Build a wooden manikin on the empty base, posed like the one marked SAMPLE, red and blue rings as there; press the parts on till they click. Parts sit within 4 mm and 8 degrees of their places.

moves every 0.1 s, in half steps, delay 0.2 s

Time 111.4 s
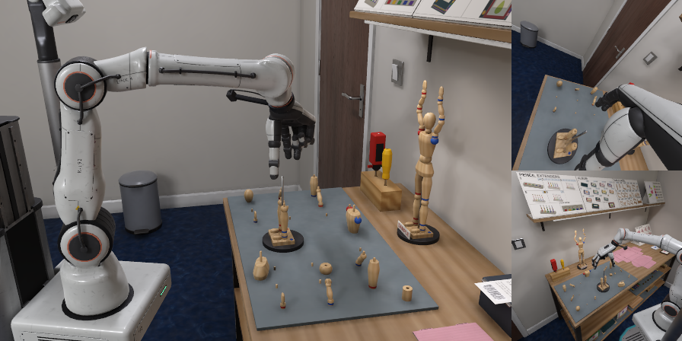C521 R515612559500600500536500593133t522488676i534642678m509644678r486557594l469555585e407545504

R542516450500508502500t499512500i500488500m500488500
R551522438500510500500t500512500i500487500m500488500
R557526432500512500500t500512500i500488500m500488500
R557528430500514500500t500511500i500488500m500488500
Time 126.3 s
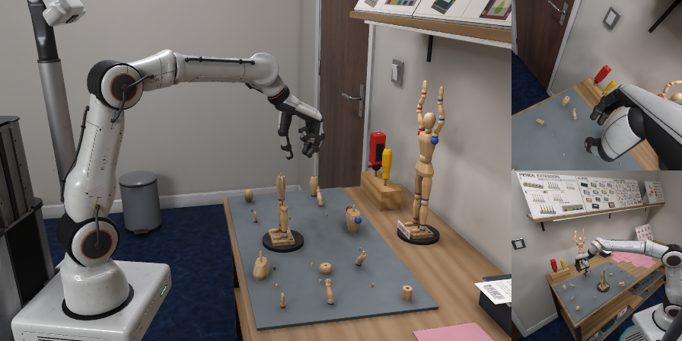C521 R529620604499600500591501542040t521536677i534597678m508597678r486557594l470556585e420549519

R535544586502520498500
R535544582502518498500
R531544576502514498500
R527544566502512498500
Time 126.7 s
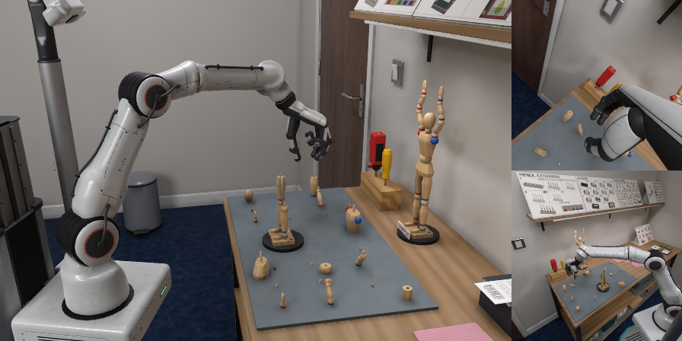C521 R538629623499600499596501528040t521536677i534597678m508597678r486557594l470556585e432558535

R522542556502510498500
R518540544502510498500
R510536530502508498500
R506532516500504498500
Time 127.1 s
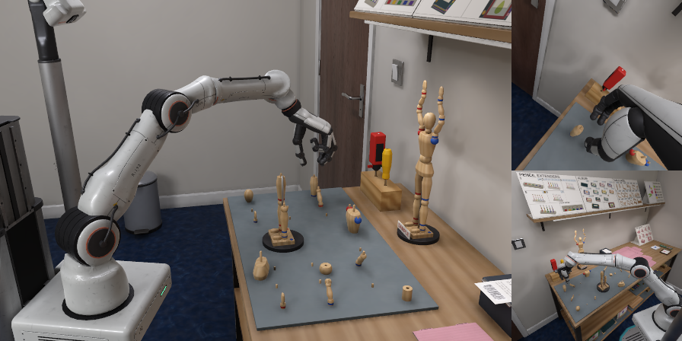C521 R543639637499600500598501518040t521536677i534597678m508597678r486557594l470556585e441572549

R502522504500502498500
R498514500
hold
hold
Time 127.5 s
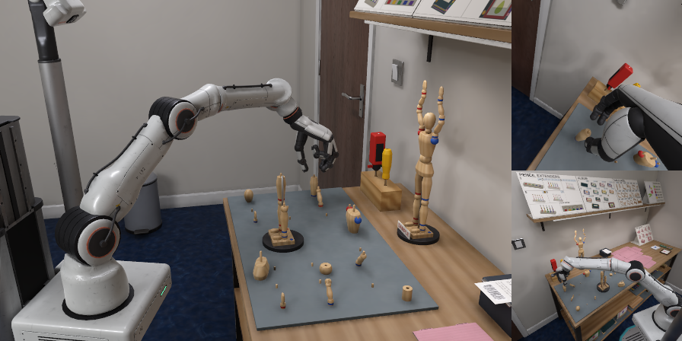C521 R545646640499600499599501515040t521536677i534597678m508597678r486557594l470556585e444578553

hold
hold
R498506498
R498516498
R498528498
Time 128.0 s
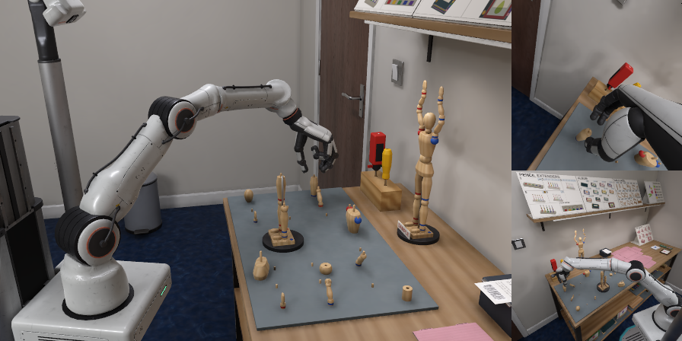C521 R545646640500600500599501515040t521536677i534597678m508597678r486557594l470556585e444577553

R498534498
R498532496
R498524498502500498500
R498516498
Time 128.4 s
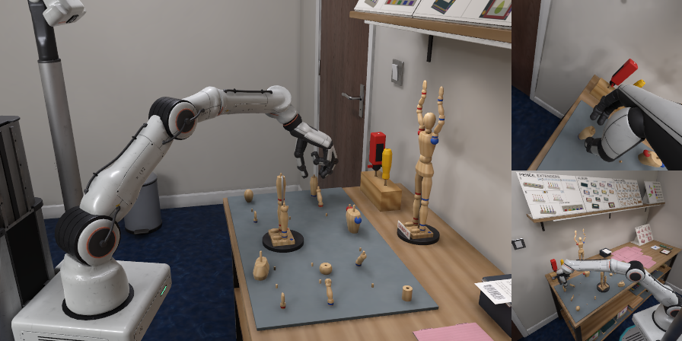C521 R545652640499600499599501515040t521536677i534597678m508597678r486557594l470556585e444578553

R498506498
hold
R498498498
Rt500503500i500496500m501496500
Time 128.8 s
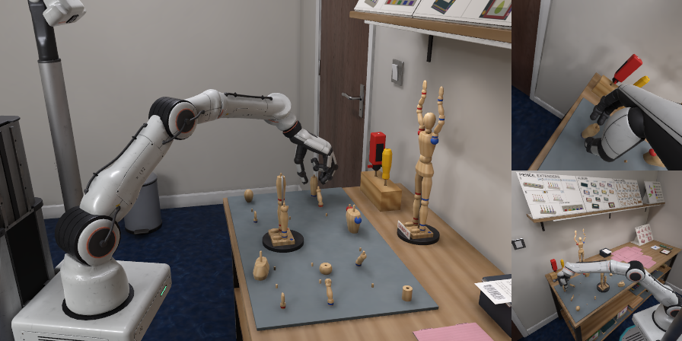C521 R545657640500600500599500515040t521536677i534597678m508597678r486557594l470556585e444578553

Rt500505500i500494500m501494500
Rt500505500i500494500m500494500
Rt500505500i500494500m500494500
Rt500504500i500494500m500494500
Rt500504500i500494500m500494500
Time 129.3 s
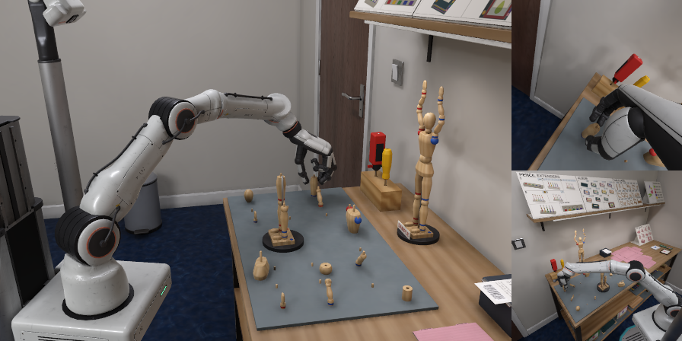C521 R545657640500600500599500515030t521540677i534591678m509591678r486557594l470556585e444578553

Rt500504500i499494500m500494500
Rt500505500i499494500m500494500
Rt500503499i499497499m500497499
Rt501511497i499495498m499495497r500501497l501500498
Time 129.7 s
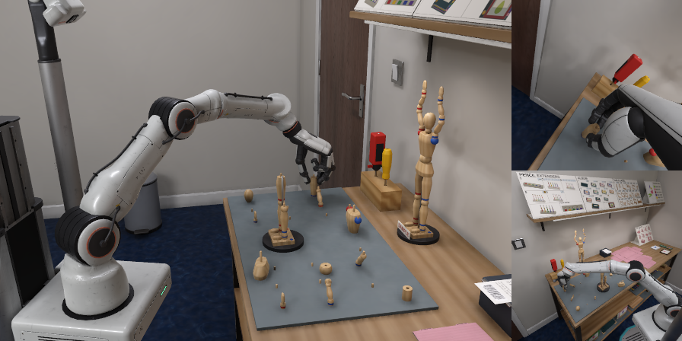C521 R545657640500600500599500515019t522544677i534584679m509584679r486557594l470556585e444578553

Rt501519494i499493497m499492496r500500496l501501496
Rt502521493i499491496m499491495r500500496
R498496498t502521494i498489497m500490496r500500496l501501496
R498492498r500500496l501501497
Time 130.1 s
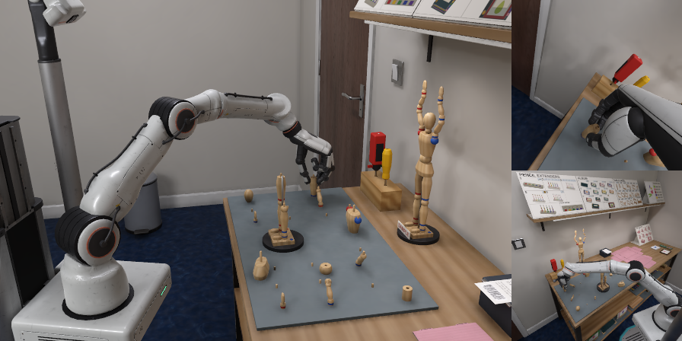C521 R545657640500600500599500515015t522546677i534583678m509582678r486557591l470556582e444578553

R498488498t501520494i498489497r500501496l500501497
R498482498m499490495r499501496l500500497
R498478498r499501496l500501497
R498474498
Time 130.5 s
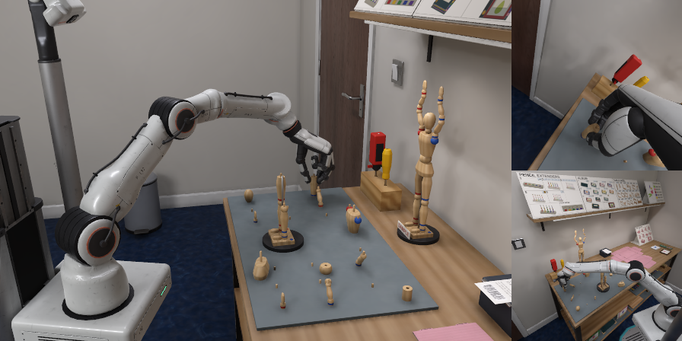C521 R545656640500600500599500515014t522547677i534582679m509582678r486557586l470558578e444577553

R498474498r500501497l500501497
R498478500
R498484498r500502498
R498492498
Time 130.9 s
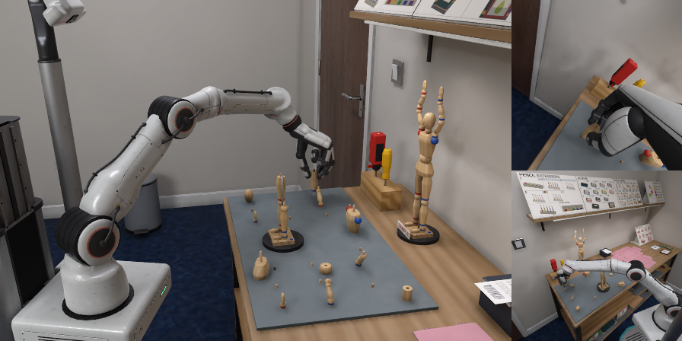C521 R545651640500600500599500515014t521547676i535582679m508582678r486558582l469559574e443577553

hold
Rr499502499
hold
R498496498
R498486494
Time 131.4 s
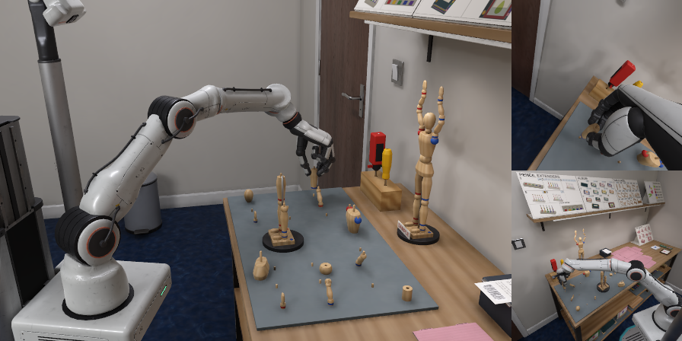C521 R545649640500600500599500515014t521547676i535582679m508582678r486561580l469559573e443577553

R498474490500502498500
R502460476500506496500
R504452460502508494500
R506446440504514488500
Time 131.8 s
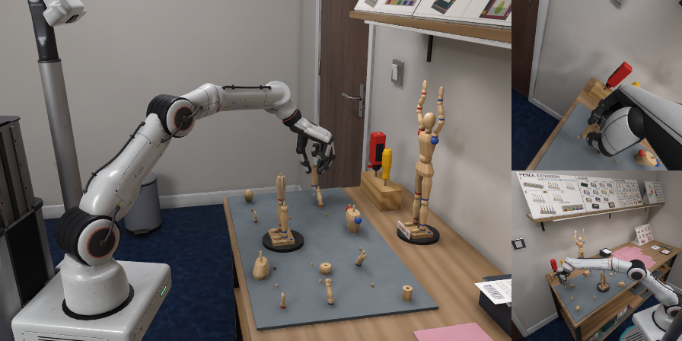C521 R545646639501600500599499514014t522547676i535582679m508582678r485561579l469559573e443576552

R503442428504520482500
R501444424502522480500
R501448422502526478500
R499454424500526476500
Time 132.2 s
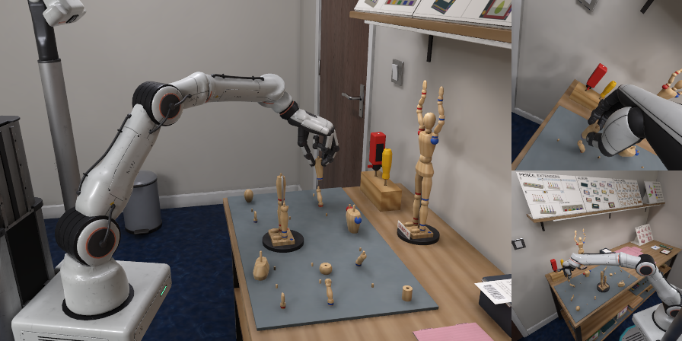C521 R547634626512599503599488502014t521547676i535582679m508582678r485561579l469559573e437566544

R497456422500526476500
R495458418498526478500
R493458414496526480500
R491458410496522482500
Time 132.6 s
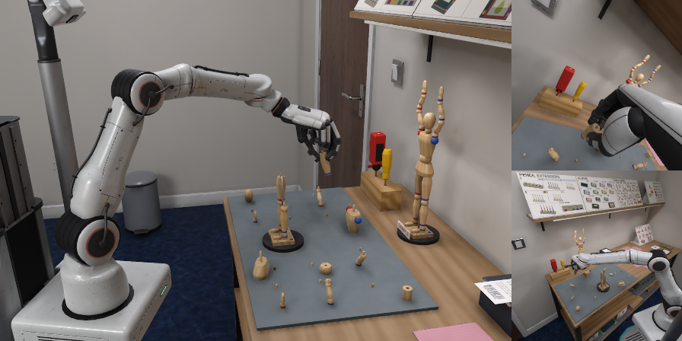C521 R548624608530596501594471483014t521547676i535582679m508582678r485561579l469559573e428557535

R489458406496518486500
R485460404i497489496
R481464404498502500500
R475466402500494508500m500491497
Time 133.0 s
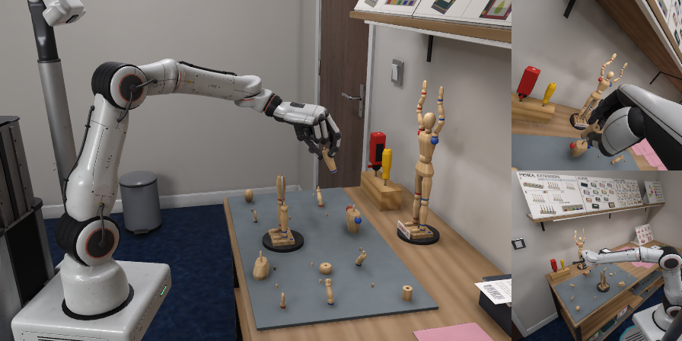C521 R547615588541591495586460470014t521547676i534582679m508582678r485561579l469559573e420551526

R469472404502486514500
R461478412502482520500
R455486424500478524500
R452494440500476524500
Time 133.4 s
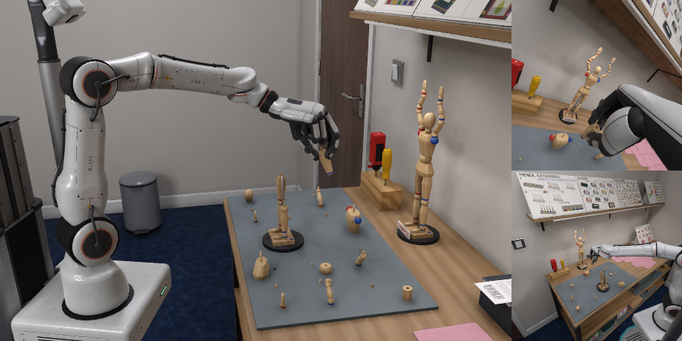C521 R541609568534594499591466476014t521547676i534582679m509582679r485561579l469559573e408546511

R450502454500476524500
R444512464498474524500
R440520476496474524500
R442528488496478520500
